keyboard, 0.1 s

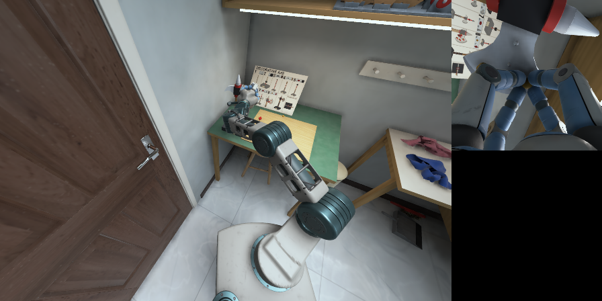R 153 435 818, 35 0 93, 40 -90 -15, 12, tips 0 -15 157, 16 0 156, 0 15 157, -15 0 157. Base. Camera 772, 0 77 64, 100 0 0

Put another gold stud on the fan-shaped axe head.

> f1 w1 x12
